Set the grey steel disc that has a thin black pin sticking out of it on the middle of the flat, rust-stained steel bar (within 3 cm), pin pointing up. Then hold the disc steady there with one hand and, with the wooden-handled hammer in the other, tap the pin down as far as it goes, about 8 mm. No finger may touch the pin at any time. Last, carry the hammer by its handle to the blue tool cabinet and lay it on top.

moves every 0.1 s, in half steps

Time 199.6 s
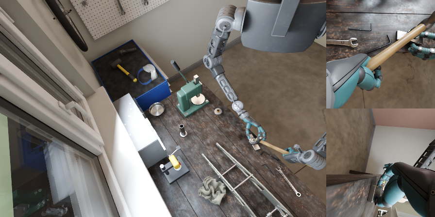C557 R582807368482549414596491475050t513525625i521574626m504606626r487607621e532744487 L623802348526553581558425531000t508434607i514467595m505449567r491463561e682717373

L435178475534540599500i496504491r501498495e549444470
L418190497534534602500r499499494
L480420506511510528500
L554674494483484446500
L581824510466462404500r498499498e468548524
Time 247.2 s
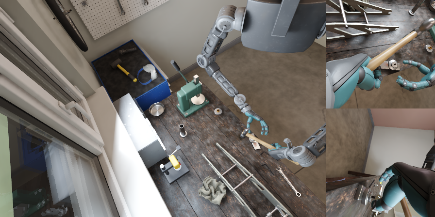C557 R585797374482548414596490475067t516515625i521586625m504606626r487607621e521740489 L598785348524557578569433528000t508434607i514468594m505449567r491463561e673715369

L501498499500500503500r501498495
Lr500499494
L500498500500500503500r499499493
L513500501
L531504506500498500500
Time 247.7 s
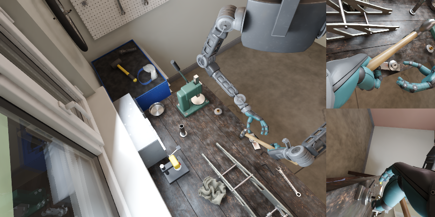C557 R585797374482549414596490475067t516515625i521586625m504606626r487607621e521740489 L599785349525558578568433528000t508434607i514468594m505449567r490463560e673715369

L557508511497498497500e555492504
L576512517494498494500e572488510
L582514517494498494500
L569518515497498494500
L541522510499498499500
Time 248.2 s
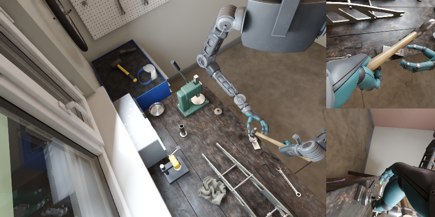C557 R585797374483549414596490475067t516515625i521586625m504606626r487607621e521740489 L617789352527559576563429532000t508434607i514468594m505449567r490463560e689713372

L520526503
L506520500500500503500
L500514500
hold
hold
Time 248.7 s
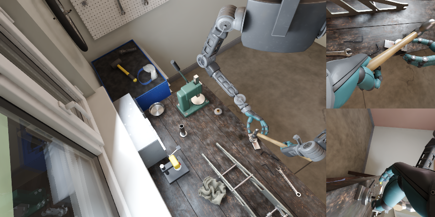C557 R585797374482549414596490475067t516515625i521586625m504606626r487607621e521740489 L619794353528559576562428533000t508434607i514468594m505449567r490463560e689714373

hold
L499488499
R499500499 L499478499
R497504494 L489468497
R493512487 L475464494503500506500
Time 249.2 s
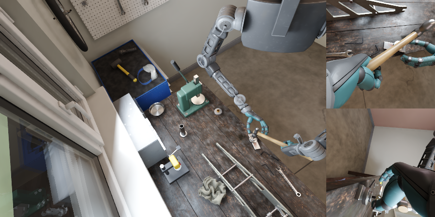C557 R585798373483549414596490475067t516515625i521586625m504606626r487607621e521740488 L618789353528559576562428533000t508434607i514468594m505449567r490463560e690713372

R486522477 L449468492504502510500
R483530472 L432476489506502511500
R484530470 L424486489506502511500
R490528476 L428492490506502511500
R494520483 L442496493503502511500
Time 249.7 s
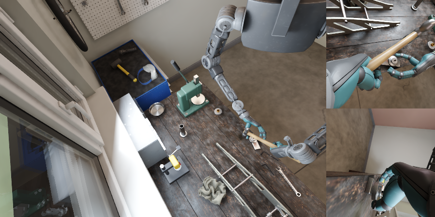C557 R582805367482549414596490475067t516515625i521586625m504606626r487607621e529743486 L601785351526558578567431529000t508434607i514468594m505449567r490463560e677715369

R497512489 L462498496
L483498497
R500502497 L494498497501500504500
hold
hold
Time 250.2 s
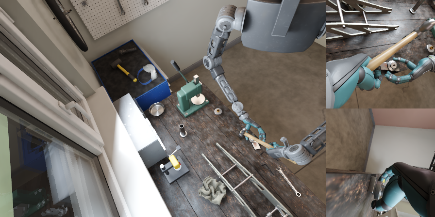C557 R582806366482549414596490475067t516515625i521586625m504606626r487607621e531743485 L598785350525558578568432529000t508434607i514468594m505449567r490463560e673715369

Rt500502500i500493500
Rt501510500
hold
hold
Rt501508499i500499500
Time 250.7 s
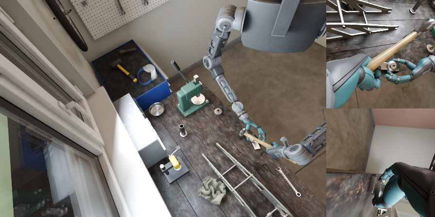C557 R581806366482549414596491475056t517522625i521581625m504606626r487607621e531743485 L598785350525558578568432529000t508434607i514468594m505449567r490463560e673715369

Rt502511498i499497500
Ri499495500
Ri499493500
Ri499489499
Ri499487499
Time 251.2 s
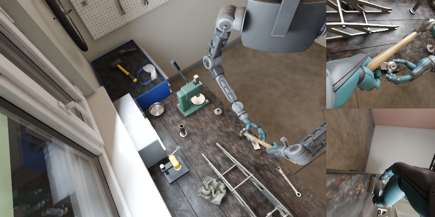C557 R582806366482549414596491475054t518525624i521582626m504606626r487607621e531743485 L598785350525558578568432529000t508434607i514468594m505449567r490463560e673715369

Ri500487499
hold
hold
R500500497
R499500496
R499502496
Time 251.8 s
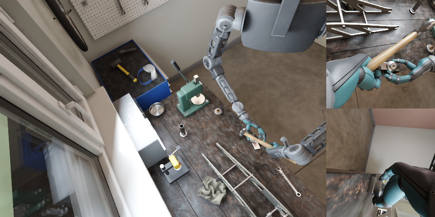C557 R582806365482549414596490475055t518523625i521580626m504606626r487607621e531743485 L598785350525558578568432529000t508434607i514468594m505449567r490463560e673715369

R499502496
hold
hold
R500502500
hold
R500502500 L511494500
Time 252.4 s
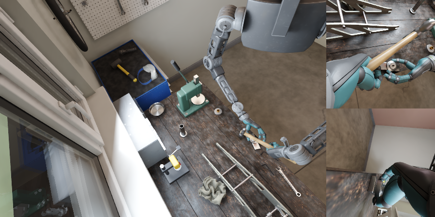C557 R581806365482548414596490475054t517523625i521580626m504606626r487607621e531744484 L598785350525558578568432529000t508434607i514468594m505449567r490463560e673715369

L578480501504504507500
L636444503509510517500e629470512
L583334504513518555500e633452511
L487262504513520583500e582456503
L482426499504506527500r500498499
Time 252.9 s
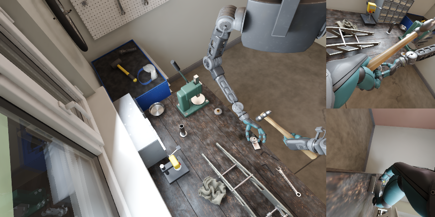C557 R581806365483548414596490475055t517523625i521579626m504606626r487607621e531744484 L610753351513560579590459516000t508434607i514468594m505449567r490464560e696707370

L547680498493486445500r499497499
L572832518479466411500
L555806530466466427500r499498497e436568530
L513574510489492483500r500498496e486512506
L473322482520520542500r501499494e540454477
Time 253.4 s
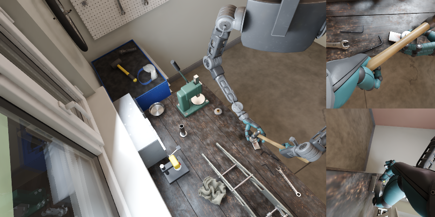C557 R581806365482549414596491475055t517523625i521579626m504606626r487607621e531744484 L620798353527558576560428534000t508434607i513468594m505449567r490463561e686717374

L438174472526534588500e568432474
L426186492520530599500r500499498e554450486
L482420501507508530500r500498496
L547680501494486446500
L571830517477466410500r500499495
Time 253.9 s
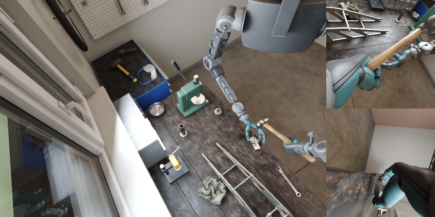C557 R582806365482548414596490475055t517523625i521579626m504606626r487607621e531744484 L617780351524558578573436525000t508434607i513468594m505449567r490463560e694710371

L555804530466466427500r500499494e435568526
L514574508489492483500
L475324480521522541500
L436176473527534586500r500497498
L424186492520530599500r499496499e552446484
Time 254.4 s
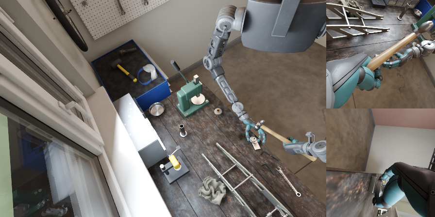C557 R582806365483549414596490475055t517523625i521579626m504606626r487607621e531744484 L613764351518559579583448520000t508434607i514468594m505449567r490464560e693710371

L482418501507508530500r499496500
L547678498494486446500r499497499
L572830518477466410500r500498496
L557806531464466425500r500499494e436570527
L513574510489492483500r501500496e487512504
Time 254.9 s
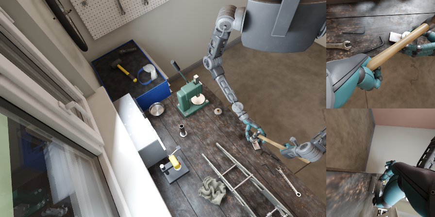C557 R581806365482549414596491475055t517523625i521579626m504606626r487607621e531744484 L622807354529560575553425539000t508434607i513468593m505448567r490462561e686717374

L475346480520520534500r501500494
L450318468520522540500r501499493
L431422485509510520500r500499494
L405510499503498503500
L390522495497494500500
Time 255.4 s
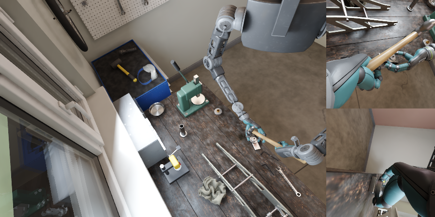C557 R582806365482549414596490475055t517523625i521579626m504606626r487607621e531744484 L605784350526557578569432526000t508434607i514468594m505449567r491464560e682713369

L421514492
L469504497499498501500
L500500500
hold
hold
hold
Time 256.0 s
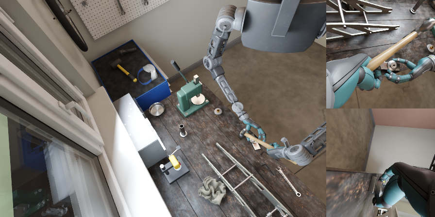C557 R581806365482549414596490475055t517523625i521579626m504606626r487607621e531744484 L598785349525558578568432529000t508434607i514468594m505449567r491464560e673715368

L576480503504504507500
L634442510509510517500e634470515
L589334510513516555500e639454514
L484262507513518583500e583456504
L482426499504506530500r499497499
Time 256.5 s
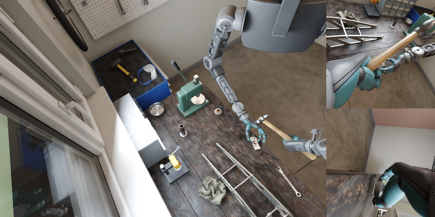C557 R582806365483549414596490475055t517523625i521579626m504606626r487607621e531744484 L611757351515560579587455518000t508434607i514468594m505449567r491464560e696707371

L548678500493486445500
L574830520479466411500r499496499
L555804530466466427500e435568526
L514574508489494483500r500498497
L473322479520522542500r501499494
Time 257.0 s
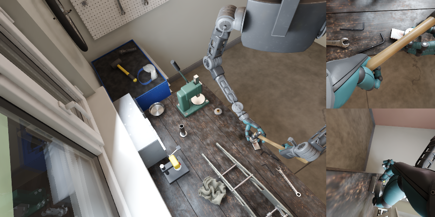C557 R581806365482549414596491475055t517523625i521579626m504606626r487607621e531744484 L621804354528559576556426537000t508434607i513469593m505448567r490462562e686717374

L438174472527534586500
L426186492521530598500r500500497e554446486
L483420503507508530500r500499495
L547678501494486446500r499499494
L572830518479466411500r500499493
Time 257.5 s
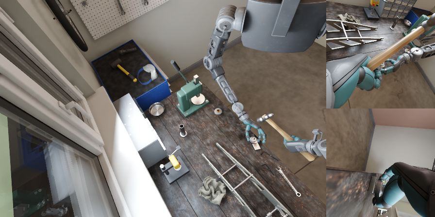C557 R582806365482548414596490475055t517523625i521579626m504606626r487607621e531744484 L615771350521558579579443522000t508434607i513468593m505448567r490463560e693710371

L555804530466466427500e436568527
L514572508489492483500r500499494
L473322479518522541500
L438174472526534588500r500496500
L426186492521530598500r500495502e555446484
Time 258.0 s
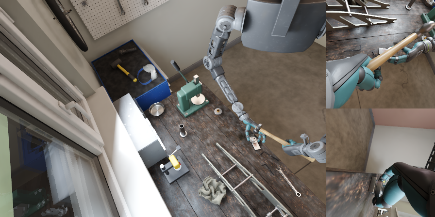C557 R582806365482549414596490475055t517523625i521579626m504606626r487607621e531744485 L615773351522559578577441523000t508434607i514468594m505449567r490466559e693710371

L484420501509508528500i495504490r500495502
L547678498494486446500r500496501
L572828518479466411500r499497497
L557804531466466427500r499499494e436568527
L514574511489492483500r500502495
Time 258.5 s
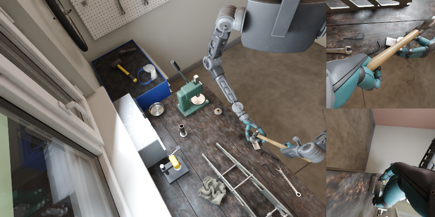C557 R581806365482549414596491475055t517523625i521579626m504606626r487607621e531744484 L621804353528559575556426537000t508434607i513469593m505448567r490460562e686717374

L473324479518520541500r500502495
L438174472526534588500r500501494e566430473
L426186492520530599500r500499493
L483418503507510530500
L547680501494486446500r501499494
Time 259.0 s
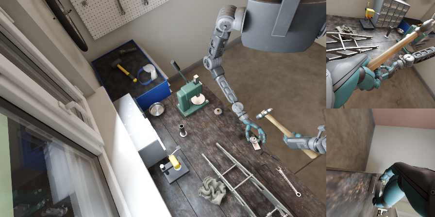C557 R582806365483548414596490475055t517523625i521579626m504606626r487607621e531744484 L611756351515561578588456517000t508434607i513468593m505448567r490464560e696707371

L571828517479466411500e439562516
L555804530467466425500r500496499
L514572508489492483500r500496501
L473324482520520542500r499496501
L438174472526534588500r499497498e568428472
